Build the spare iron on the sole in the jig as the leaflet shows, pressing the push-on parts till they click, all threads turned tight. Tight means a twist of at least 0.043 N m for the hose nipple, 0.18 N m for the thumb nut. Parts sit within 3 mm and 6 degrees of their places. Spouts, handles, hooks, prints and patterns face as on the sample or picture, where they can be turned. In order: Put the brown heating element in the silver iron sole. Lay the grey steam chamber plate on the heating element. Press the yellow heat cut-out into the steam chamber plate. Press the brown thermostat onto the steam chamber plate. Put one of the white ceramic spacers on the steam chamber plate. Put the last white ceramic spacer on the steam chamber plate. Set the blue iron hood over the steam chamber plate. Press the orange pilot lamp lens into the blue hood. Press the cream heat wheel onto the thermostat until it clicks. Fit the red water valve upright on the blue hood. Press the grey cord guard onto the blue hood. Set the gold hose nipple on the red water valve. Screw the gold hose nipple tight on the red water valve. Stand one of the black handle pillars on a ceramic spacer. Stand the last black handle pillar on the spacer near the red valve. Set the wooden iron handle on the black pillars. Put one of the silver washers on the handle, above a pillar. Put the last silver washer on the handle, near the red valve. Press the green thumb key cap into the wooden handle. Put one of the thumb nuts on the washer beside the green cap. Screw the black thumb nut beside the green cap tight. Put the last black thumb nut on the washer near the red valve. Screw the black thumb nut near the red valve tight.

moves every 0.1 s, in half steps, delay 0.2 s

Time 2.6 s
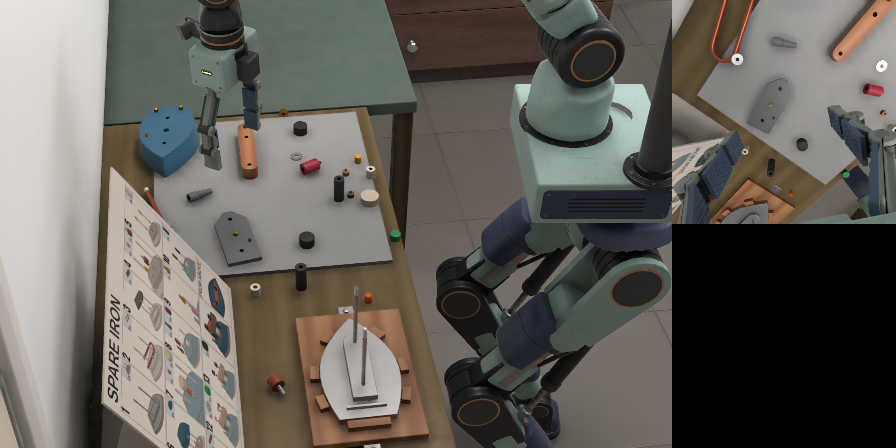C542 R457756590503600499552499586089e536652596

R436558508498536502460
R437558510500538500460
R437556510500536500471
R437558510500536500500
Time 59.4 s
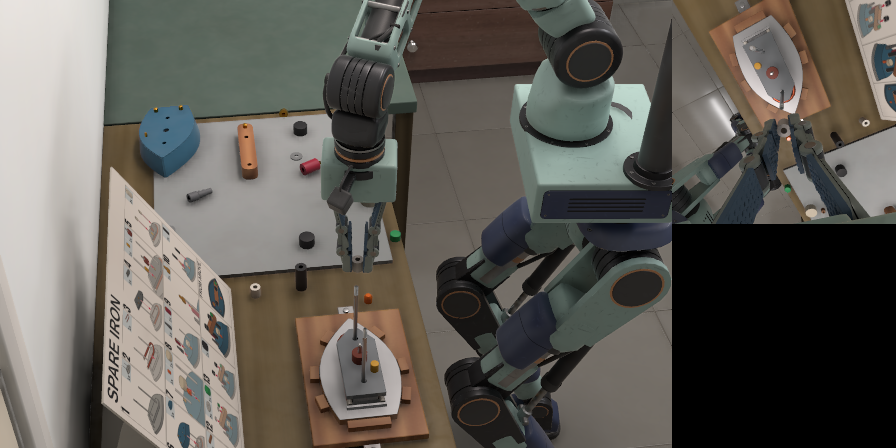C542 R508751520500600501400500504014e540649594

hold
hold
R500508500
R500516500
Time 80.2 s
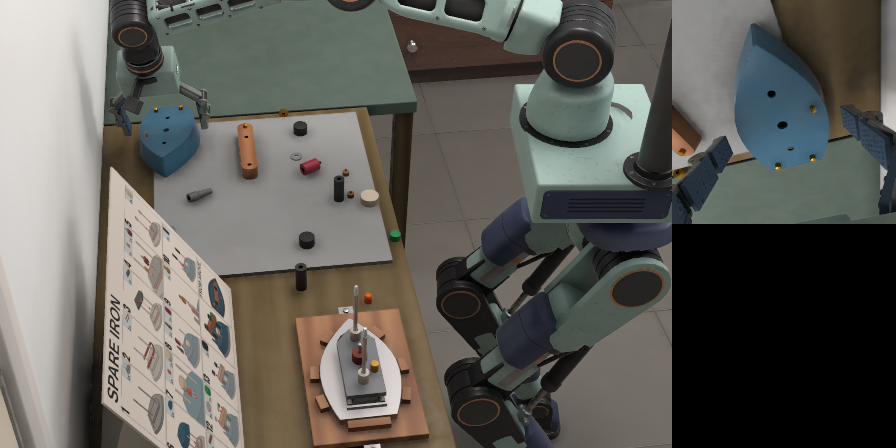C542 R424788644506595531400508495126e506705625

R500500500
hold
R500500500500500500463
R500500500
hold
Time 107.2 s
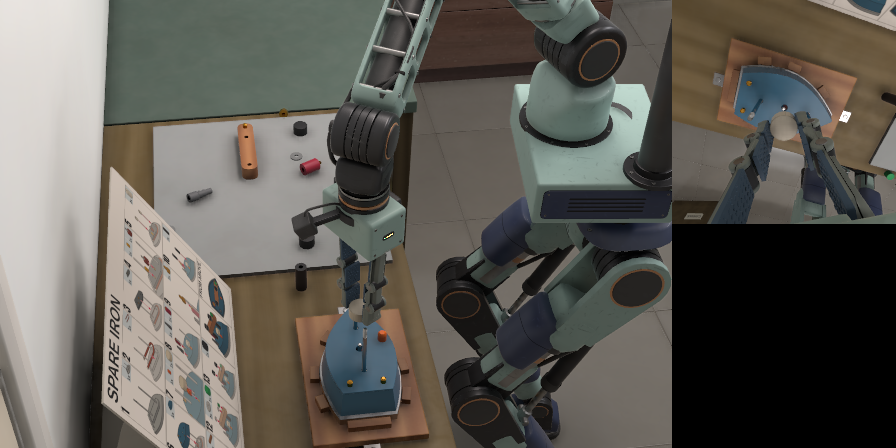C542 R509760509500600500436500577030e542652580

hold
hold
R500508500
R500518500
R502530500
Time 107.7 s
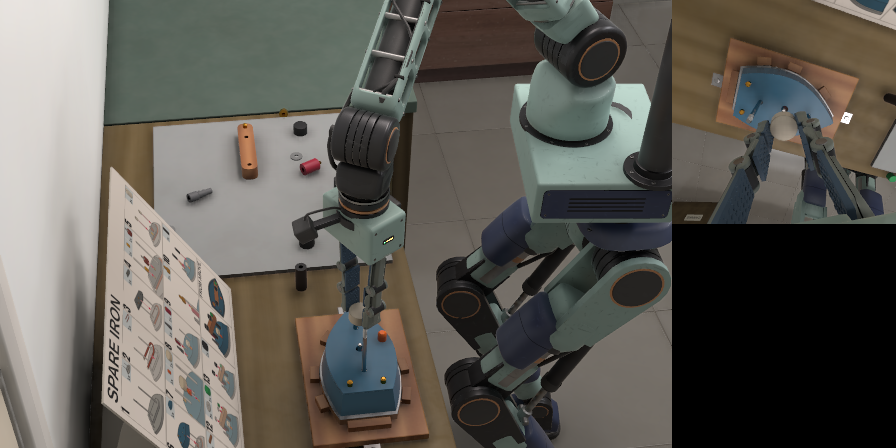C542 R509761509500600500436500577030e541652580

R502538500
R500542500
R500540500
R500532500
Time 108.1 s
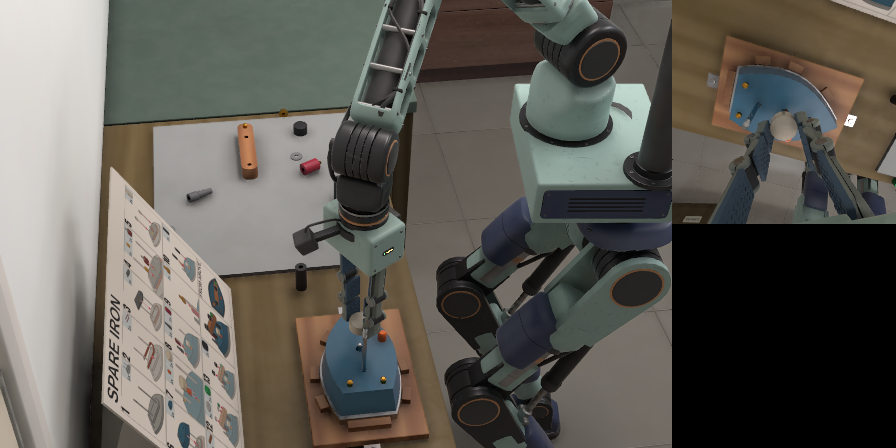C542 R509768509500600500436500577030e539655578

R500522500
R500516500
R500514500
R500510500
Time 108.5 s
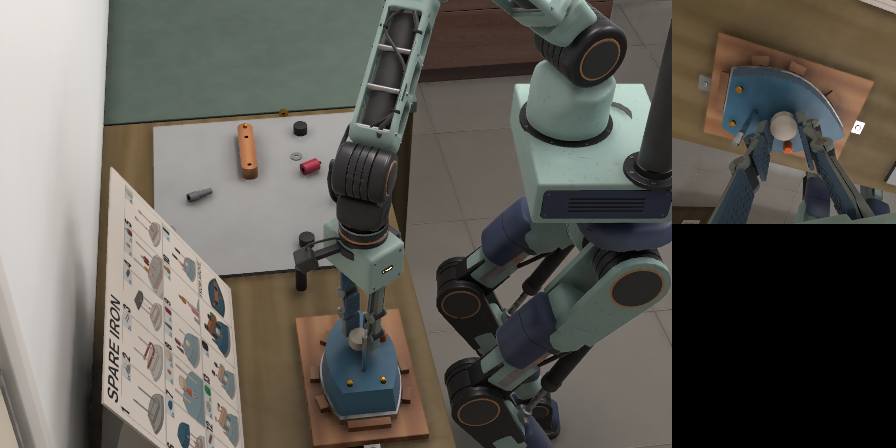C542 R509774509500600500436500577030e537657577

R500506500
hold
hold
hold
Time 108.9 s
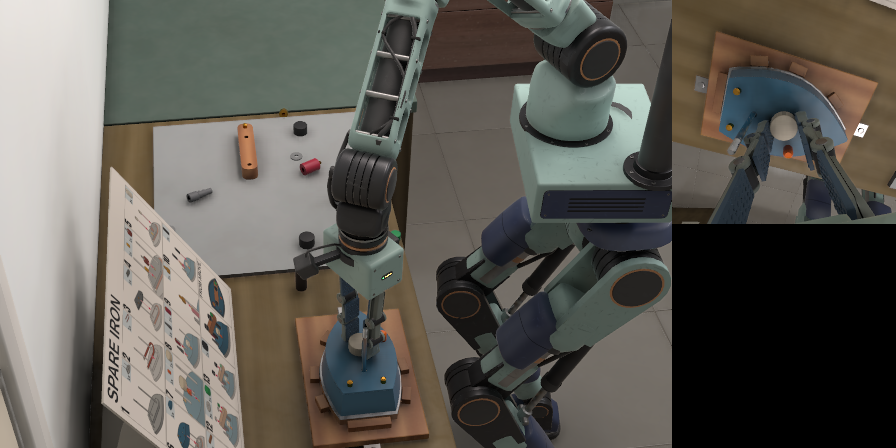C542 R509776509500600500436500577030e537658576

R500504500
R500508500
R500512500
R500518500
R500522500
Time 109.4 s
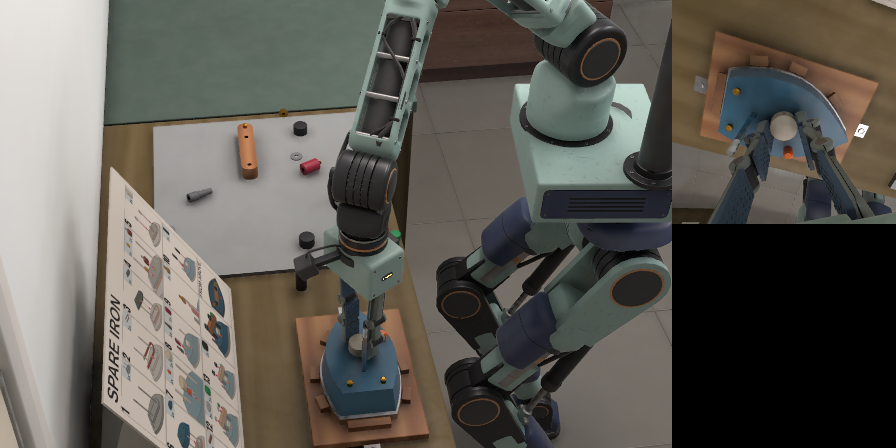C542 R509777509499600500436500577030e537658576

R500526500502500500500
hold
hold
R500518502
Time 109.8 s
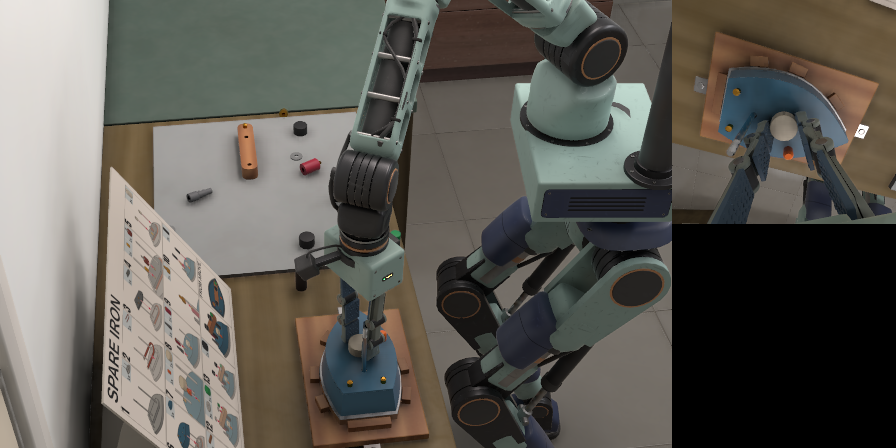C542 R509777509499600500436499577031e537658575

R500514502
R500508502
R500500502
R500496500
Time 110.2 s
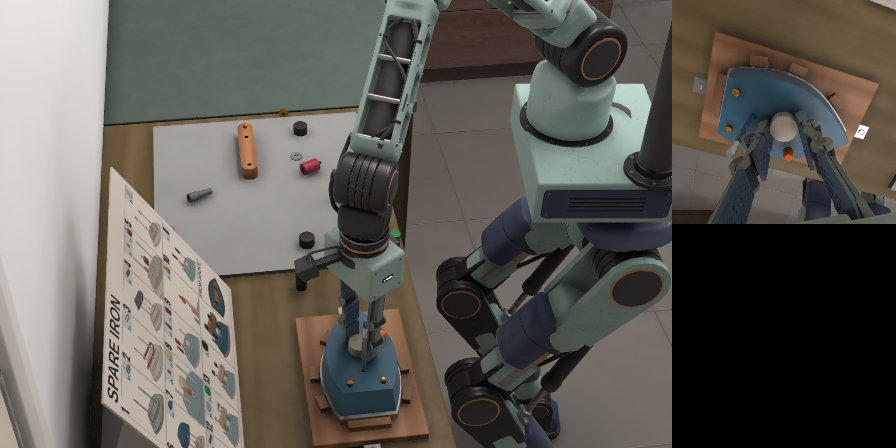C542 R509777509499600501436499577030e537658575

R502492500
hold
hold
hold
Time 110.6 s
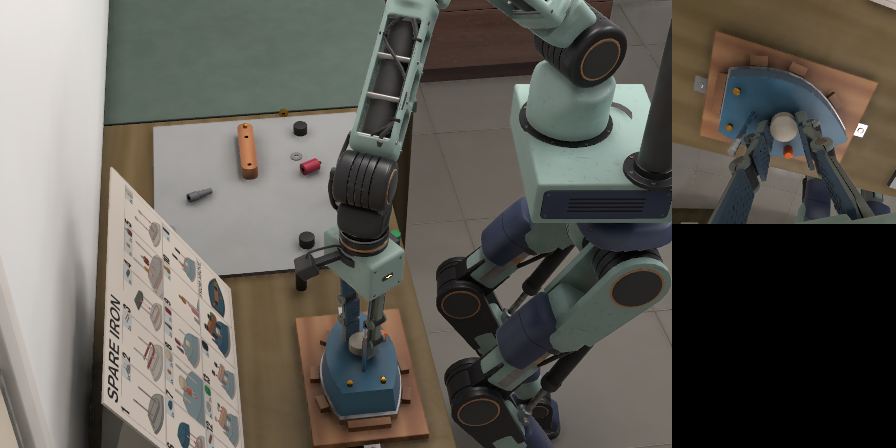C542 R509776509499600501436499577030e537658576

R500502500
R500504500500500500510
hold
hold
hold
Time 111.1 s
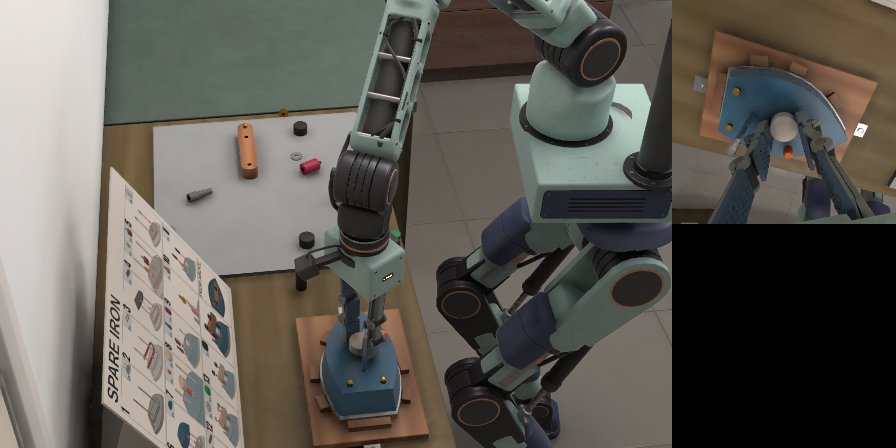C542 R509777509499600501436499577036e537658575

hold
R498492500
R498486500
R500482500
R500484500
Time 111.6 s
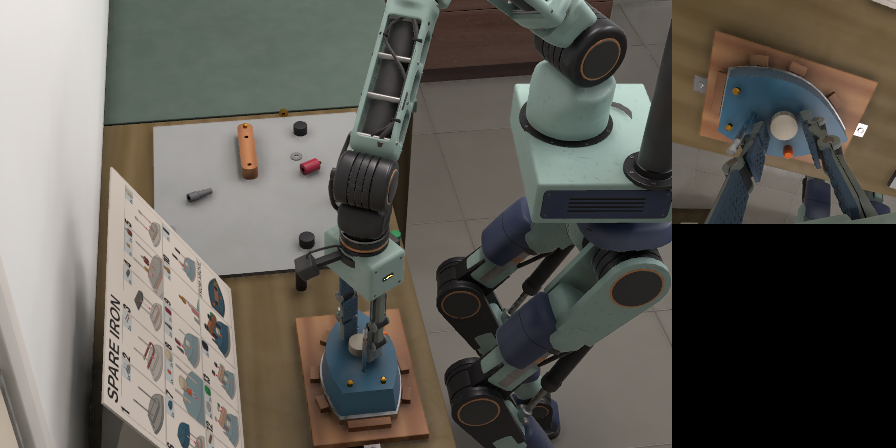C542 R509775509499600501436499577040e537657576

R500490500
hold
R500500500
R500500500498500500460
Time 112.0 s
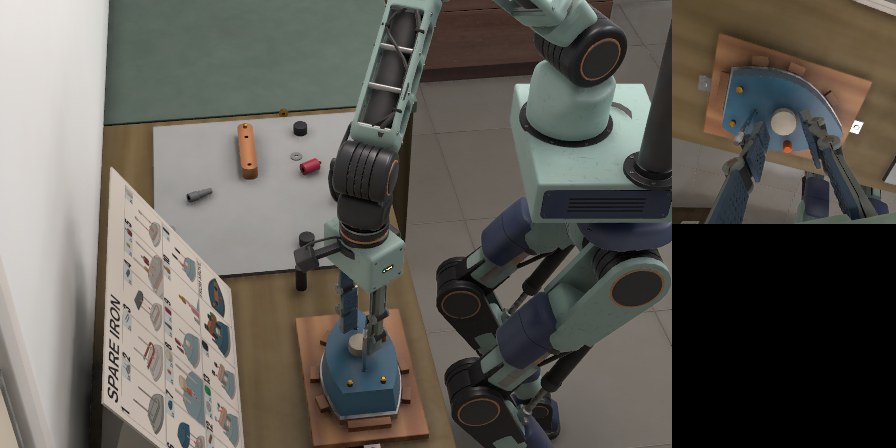C542 R509773509499600501436499577040e538656577

hold
hold
hold
hold
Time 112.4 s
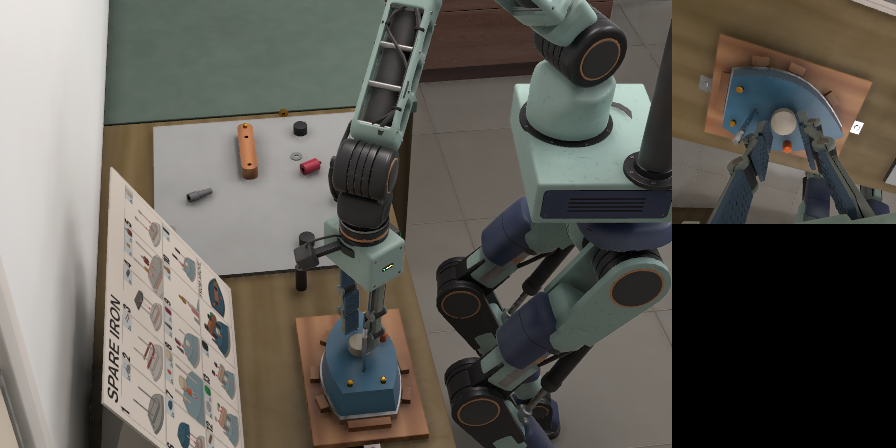C542 R509773509499600500436499577020e538656577

hold
hold
hold
R500504500
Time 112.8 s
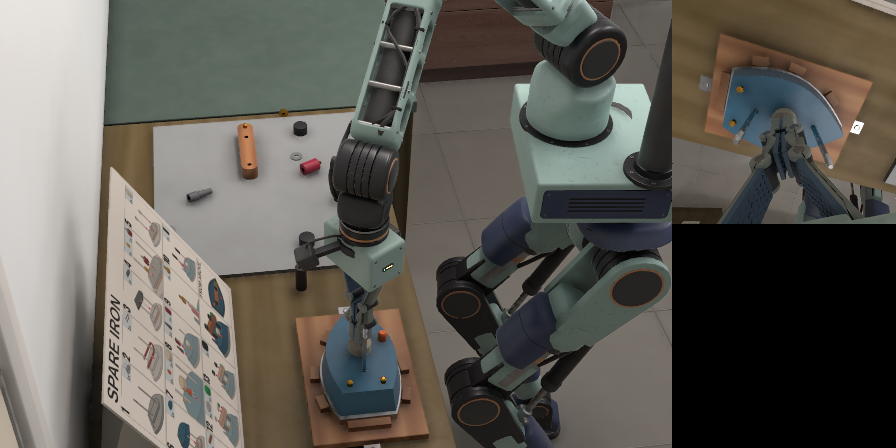C542 R509773509499600500436499577000e538656577

R500510500
R500514500
R500512500
R500508500
hold
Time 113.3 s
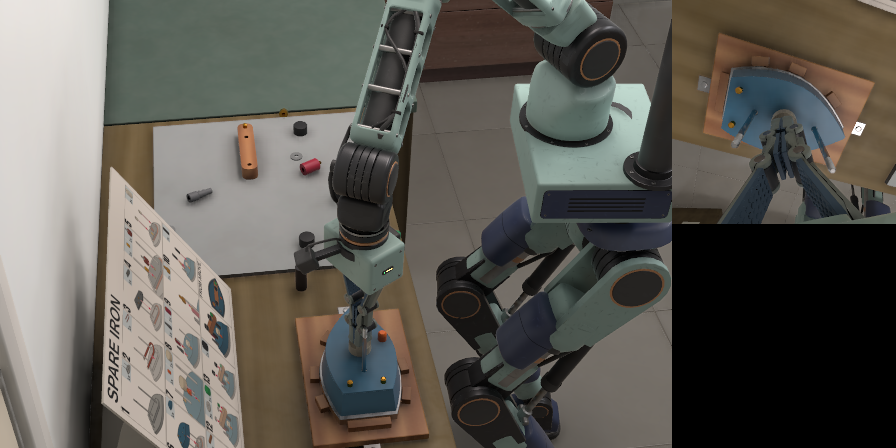C542 R509775509499600500436499577000e538657576

hold
R500508500
R500514500
R500520500
R500526500e488514497
R500530500
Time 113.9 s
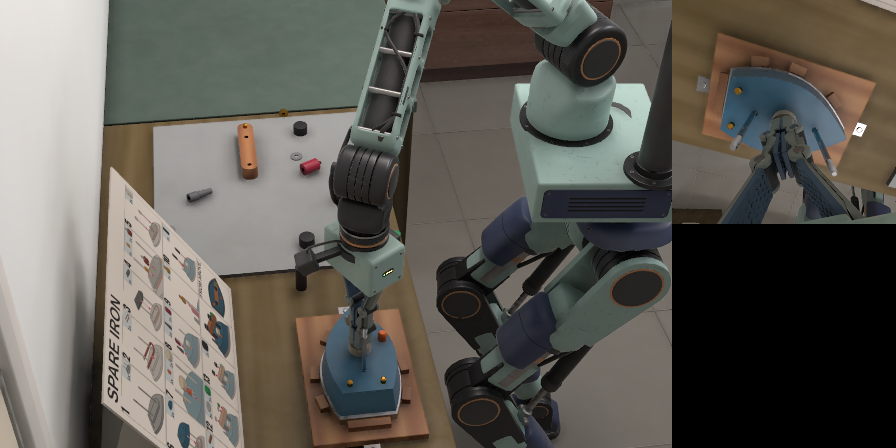C542 R509775509499600500436499577000e538657576

R500532500
R500532500
R500530500
R500518500
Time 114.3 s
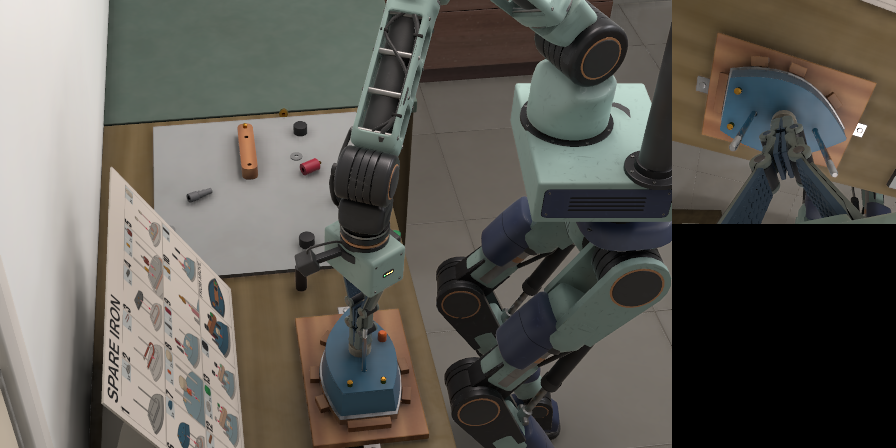C542 R509775509499600500436499577000e537658576

R500506500
R500504500
hold
hold
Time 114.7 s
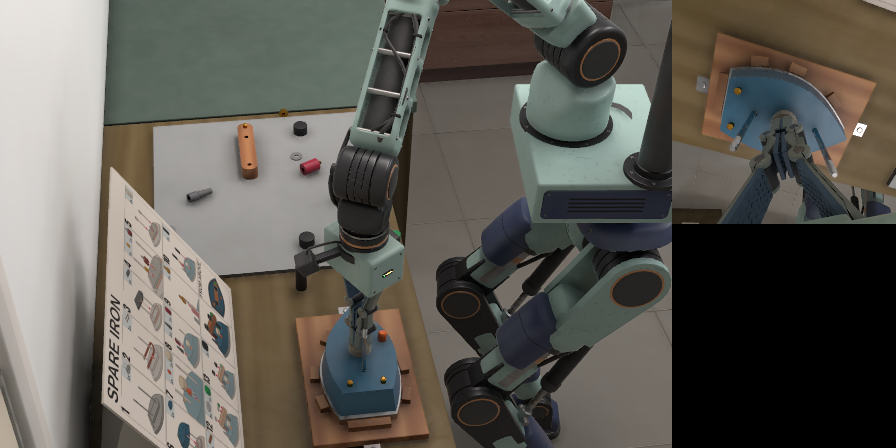C542 R509775509499600500436499577000e537657577

R500496500
R500486500
R500474500
R500464500
R500446500
R498424500
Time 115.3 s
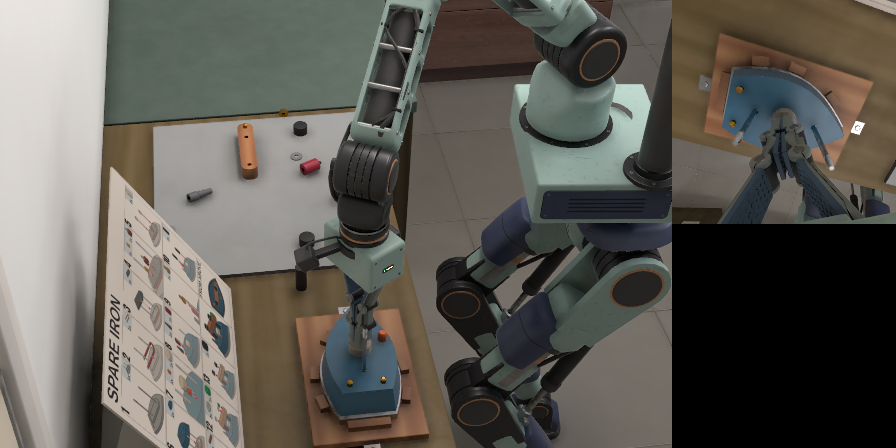C542 R509771509499600500436499577000e539655578

R498414502
R499414508
R497438528500500502500
R493466551498500504500
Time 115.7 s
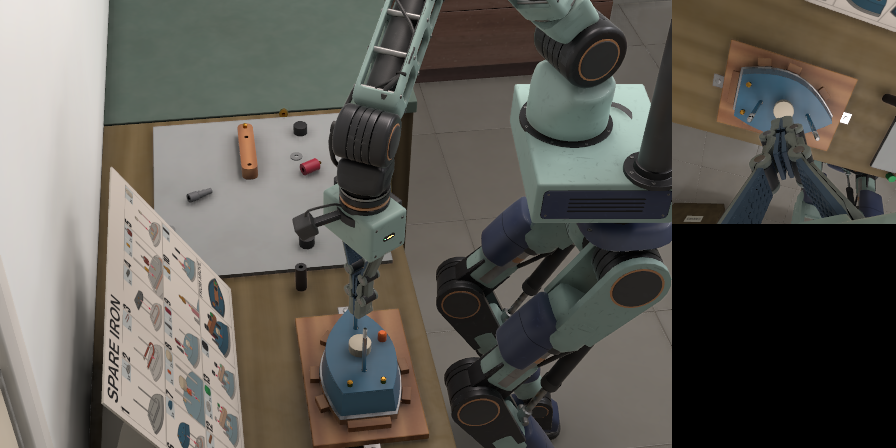C542 R509755509499600500436500577000e544649583

R489498573496500504500
R485518590495502507536
R484528600495502507500
R486530602495502507500
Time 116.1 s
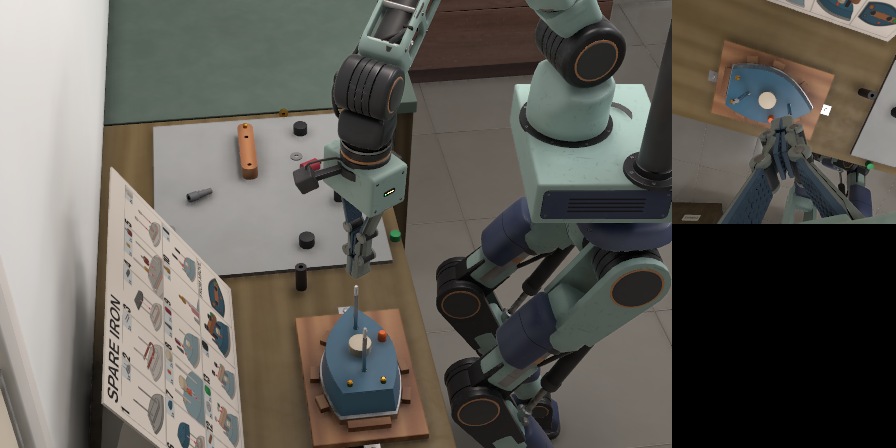C542 R507750521496600498436499577000e552642593

R486530600495502509500
R486530602495502509500e532482543
R486530602497502506500
R484530602497502506500
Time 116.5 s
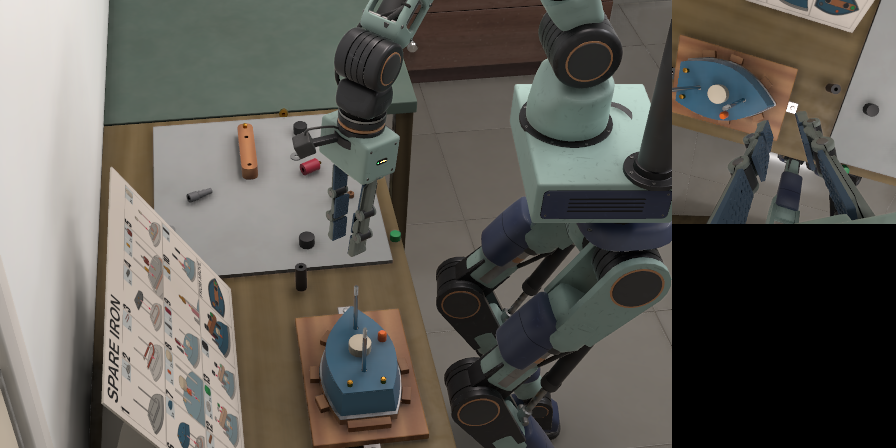C542 R504756543490599493437499578036e560636603

R485530598495502509500
R486528600495502509500
R484530602495502507500
R484530600495502507500
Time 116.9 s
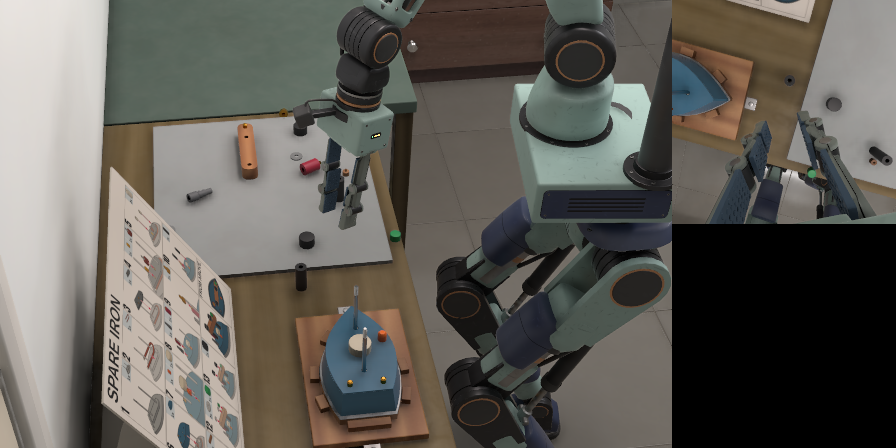C542 R501763565484598489439499579036e565634610

R486530602495502509500
R486528602497502508500
R486528602497502508500
R486530602495502507500
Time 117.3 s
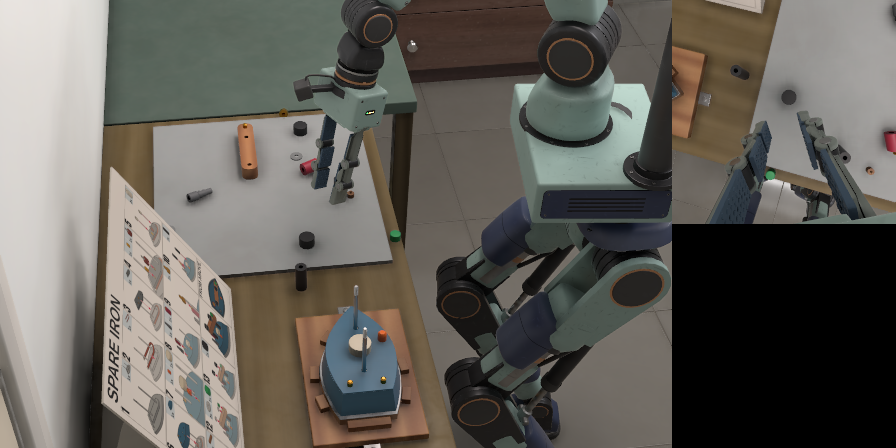C542 R498769587479596484440499580036e565635620

R486530600495502507500
R484530602495502509500
R485526596495502509500
R488524586497502506500
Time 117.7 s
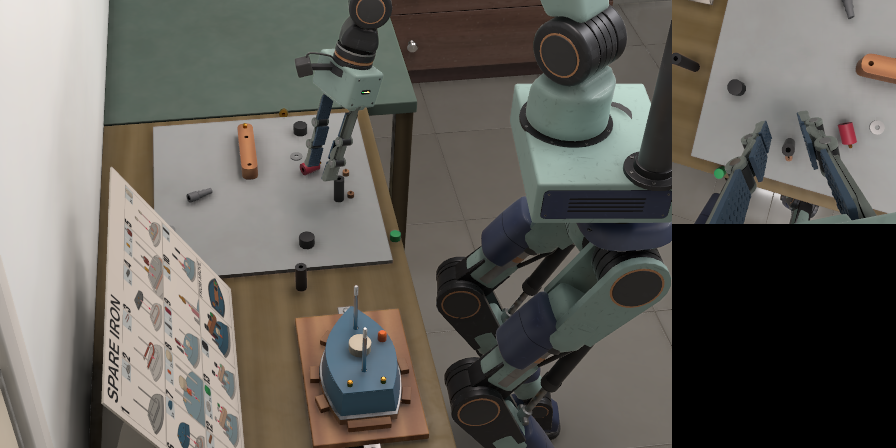C542 R494776609473594480440500580036e563640638

R490520565498502504500
R492512541498502504500
R498506520
hold
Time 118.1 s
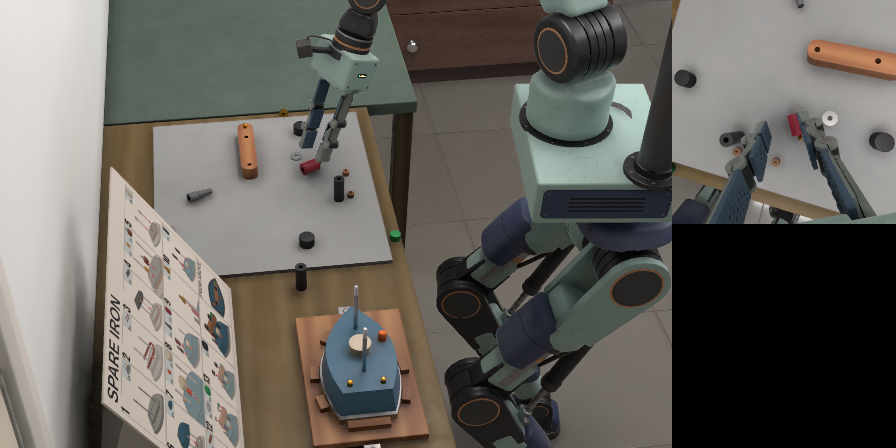C542 R492781625469592477441500581036e565646652

hold
hold
R500510500
R500524500500500502500
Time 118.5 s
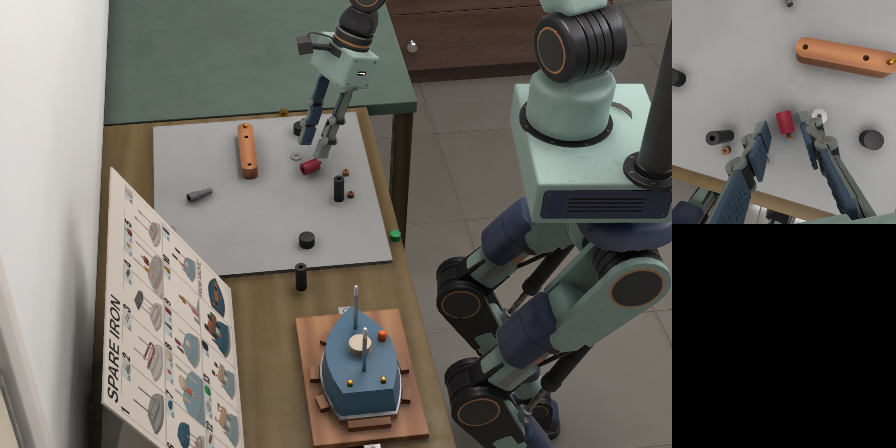C542 R492781627468592477442500581036e565646652

R500536498498500502500
R502542500
R500534500
R498518500
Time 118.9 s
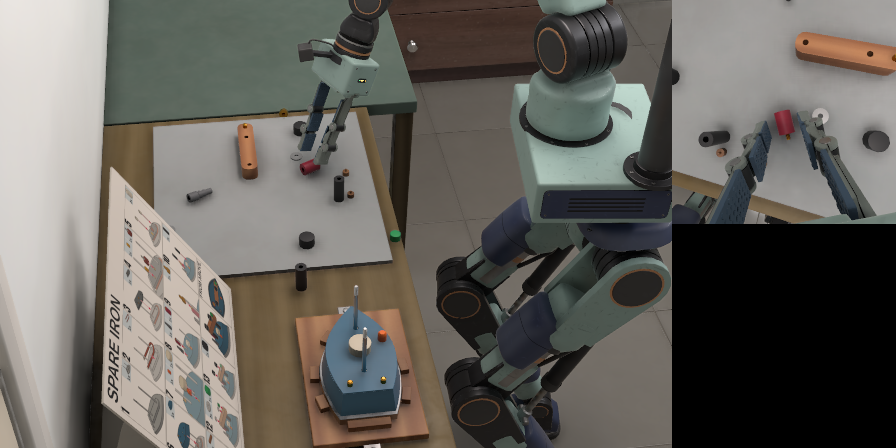C542 R492787627467592477442500581036e560650656

R500506500
R500502500
hold
R500500500500500500473
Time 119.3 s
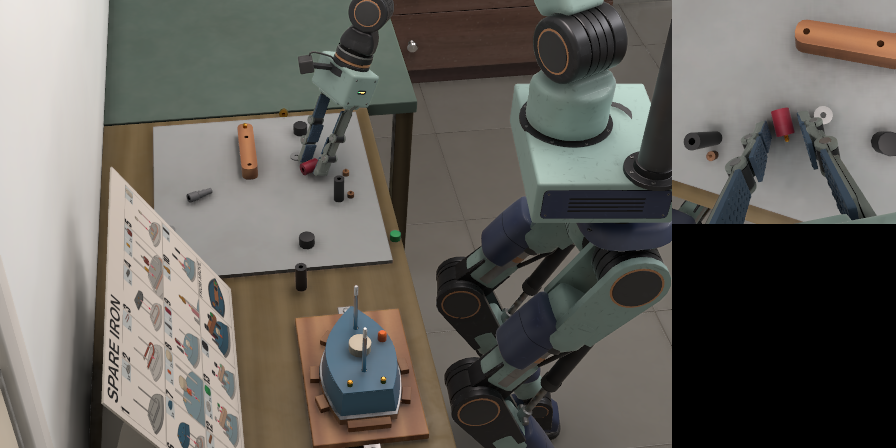C542 R492791627467592477442500581036e558652656

hold
hold
hold
hold
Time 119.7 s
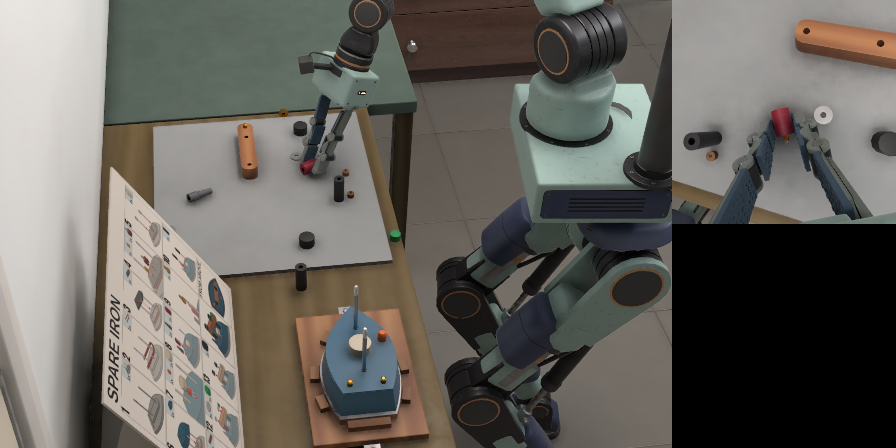C542 R492791627467592477442500581021e558652656

hold
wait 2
R500490500
R500480496
R496470482502498502500
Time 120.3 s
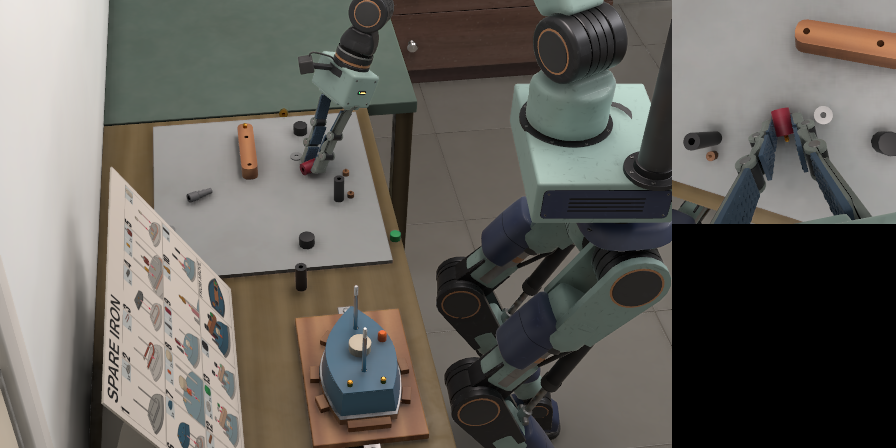C542 R492791627467592477442500581020e559651656

R493466465504494504500
R484468439509492505500
R478472418511488507500
R475474404513488509500
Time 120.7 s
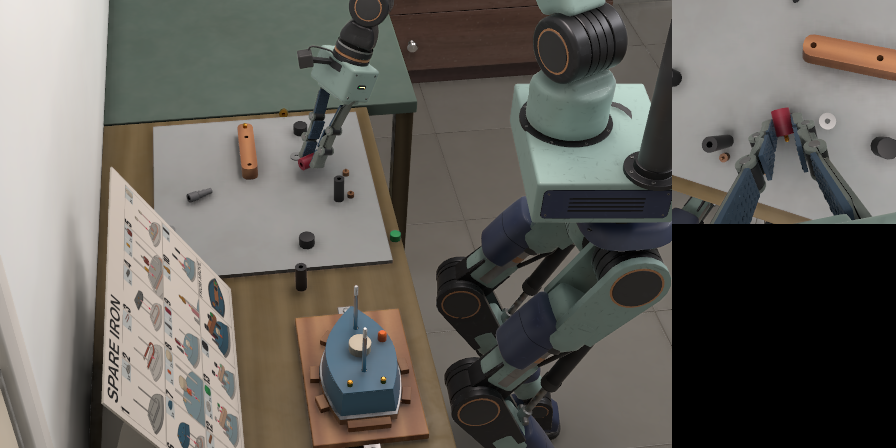C542 R491784621466592478440497580020e560646647

R475476404513488509500
R475480410511488509500
R478482416511488507500
R478482418511488507500
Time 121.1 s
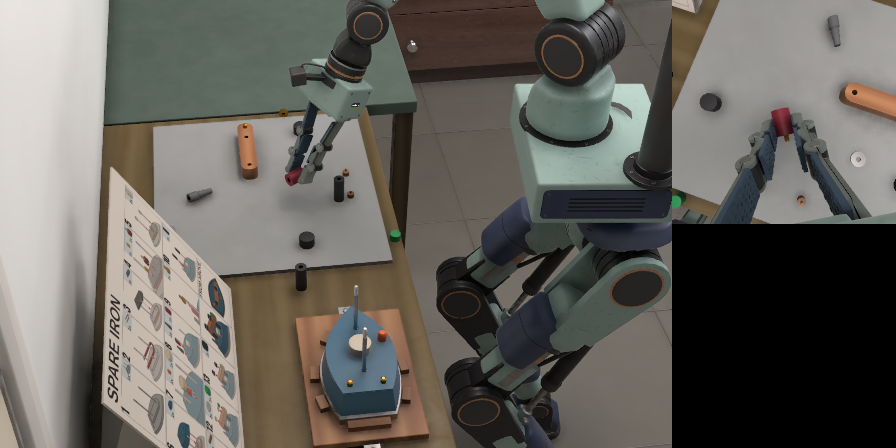C542 R485779601462591484433485573020e555640624

R480482420511488507500e504496413
R480482420511490505500e506498421
R480482418511490507500
R478480414511490507500
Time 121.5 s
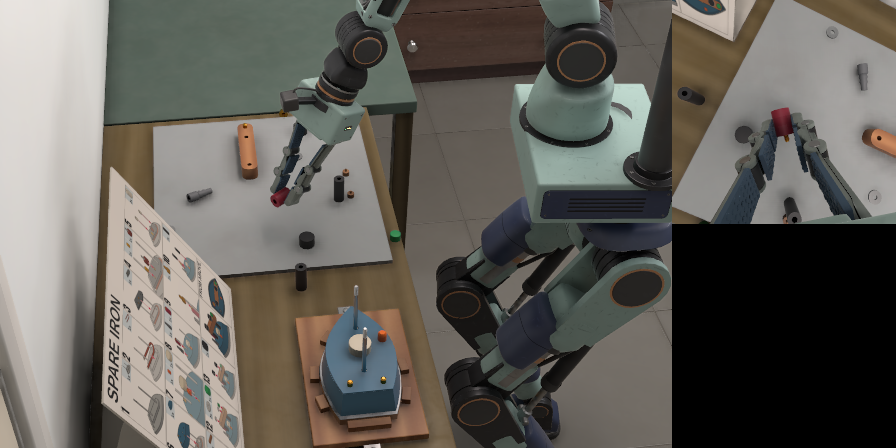C542 R480775584459590488428477566020e555638605

R477480412513488507500
R474478402515486507500
R476478398515486509500
R476478398515486509500
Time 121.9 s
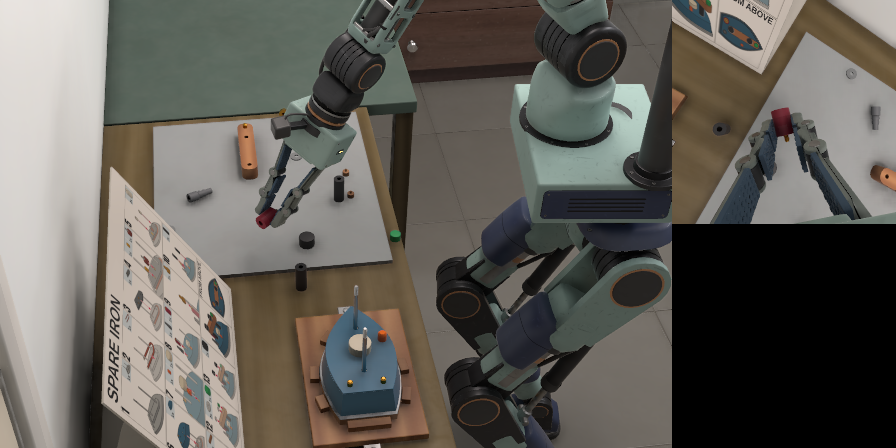C542 R475771566456589492424468557020e558640588

R483480407517486508500
R494480418521482508500
R510480433525480510500e522512456
R521482450527478511500e529508463
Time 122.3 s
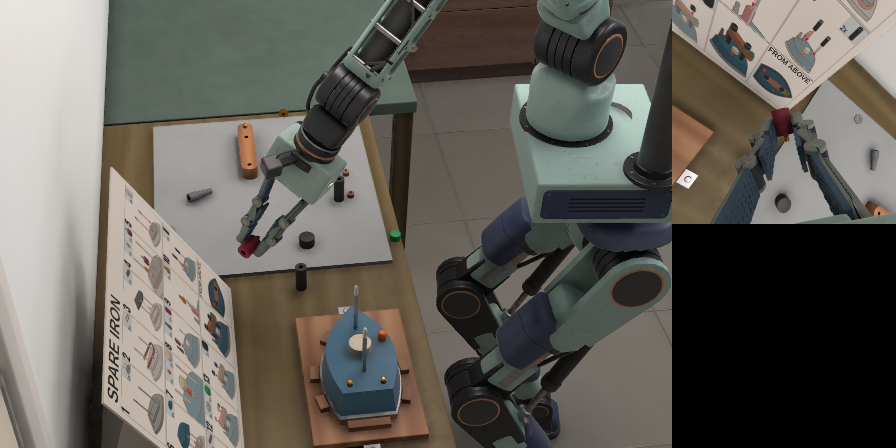C542 R471766545452587499421457544020e561644573

R528484457529476511500e533506463
R532486459531476509500e533508463
R532486459533476507500
R532486459535476507500
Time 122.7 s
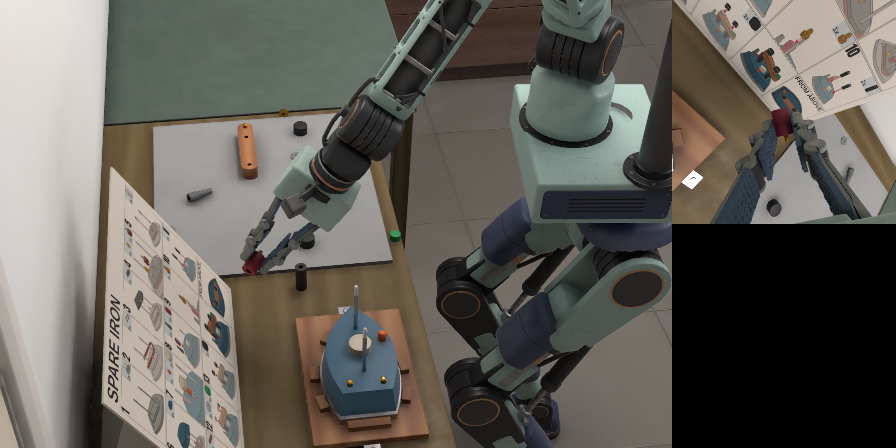C542 R475762534444583508419444519020e567645566

R530486461533478507500
R530486459533478507500
R532484459535478505500
R532484459537480504500
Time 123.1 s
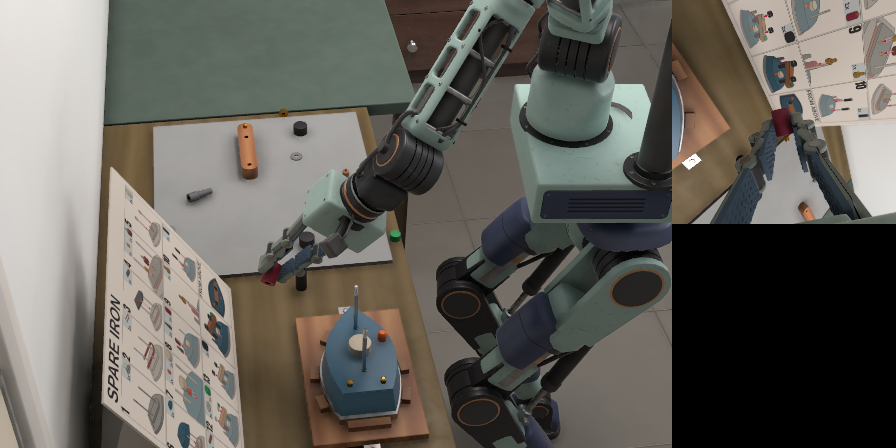C542 R482759525438576518422439491020e572648559

R530486459536480502500
R530486459536480503500
R530484459536480502500
R530484459536482503500
